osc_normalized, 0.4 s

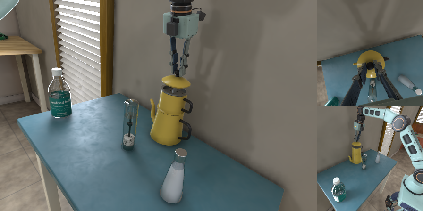R 687 -122 300, 24 -4 -97, -17 -99 0, 24. Base. Camera 97 -380 468, 79 42 -45, 53 -84 14

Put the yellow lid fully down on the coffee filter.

[0.001, -0.002, -0.160, 0.000, 0.000, 0.000, 0.98, 0.000, 0.000, 0.000]
